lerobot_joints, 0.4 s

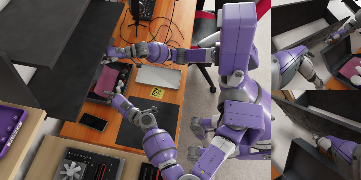R joints 85 22 -32 97 -160 41 -157, 727 -54 220, 71 30 -64, 59 24 77, 0, tips 64 96 80, 23 81 105, 5 84 111, -13 78 105. L joints 122 68 -88 125 9 -32 80, 606 146 209, 65 -30 -70, -64 30 -71, 72, tips 15 12 123, 15 -106 124, 7 -43 74, -10 -40 66. Torso joints 259. Base. Camera 363 683 1128, 14 -56 -82, -97 -23 -1
{"right_j1.pos": 84.9, "right_j2.pos": 22.4, "right_j3.pos": -32.1, "right_j4.pos": 97.3, "right_j5.pos": -159.6, "right_j6.pos": 40.9, "right_j7.pos": -157.2, "right_grip.pos": 0, "right_thumb_x.pos": 63.9, "right_thumb_y.pos": 95.5, "right_thumb_z.pos": 79.6, "right_index_x.pos": 23.2, "right_index_y.pos": 80.7, "right_index_z.pos": 104.7, "right_middle_x.pos": 5.3, "right_middle_y.pos": 84.4, "right_middle_z.pos": 111.4, "right_ring_x.pos": -13.0, "right_ring_y.pos": 77.9, "right_ring_z.pos": 105.1, "left_j1.pos": 121.5, "left_j2.pos": 68.4, "left_j3.pos": -88.3, "left_j4.pos": 124.7, "left_j5.pos": 9.0, "left_j6.pos": -31.9, "left_j7.pos": 80.2, "left_grip.pos": 74, "left_thumb_x.pos": 14.5, "left_thumb_y.pos": 11.8, "left_thumb_z.pos": 123.0, "left_index_x.pos": 14.8, "left_index_y.pos": -105.9, "left_index_z.pos": 123.6, "left_middle_x.pos": 6.6, "left_middle_y.pos": -43.4, "left_middle_z.pos": 74.1, "left_ring_x.pos": -10.1, "left_ring_y.pos": -40.0, "left_ring_z.pos": 65.9, "t1.pos": 258.8, "forward.pos": 0.0, "left.pos": 0.0, "turn_left.pos": 0.0}

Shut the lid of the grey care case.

{"right_j1.pos": 85.9, "right_j2.pos": 26.6, "right_j3.pos": -35.6, "right_j4.pos": 102.6, "right_j5.pos": -157.7, "right_j6.pos": 48.2, "right_j7.pos": -152.8, "right_grip.pos": 0, "right_thumb_x.pos": 64.5, "right_thumb_y.pos": 95.6, "right_thumb_z.pos": 78.9, "right_index_x.pos": 23.3, "right_index_y.pos": 81.3, "right_index_z.pos": 105.1, "right_middle_x.pos": 5.4, "right_middle_y.pos": 84.0, "right_middle_z.pos": 111.3, "right_ring_x.pos": -13.2, "right_ring_y.pos": 78.1, "right_ring_z.pos": 106.2, "left_j1.pos": 121.6, "left_j2.pos": 68.4, "left_j3.pos": -88.3, "left_j4.pos": 124.6, "left_j5.pos": 9.1, "left_j6.pos": -31.9, "left_j7.pos": 80.1, "left_grip.pos": 75, "left_thumb_x.pos": 14.6, "left_thumb_y.pos": 12.2, "left_thumb_z.pos": 123.4, "left_index_x.pos": 14.8, "left_index_y.pos": -106.1, "left_index_z.pos": 123.6, "left_middle_x.pos": 6.6, "left_middle_y.pos": -43.4, "left_middle_z.pos": 74.2, "left_ring_x.pos": -10.0, "left_ring_y.pos": -39.9, "left_ring_z.pos": 66.0, "t1.pos": 258.2, "forward.pos": 0.0, "left.pos": 0.1, "turn_left.pos": 0.0}
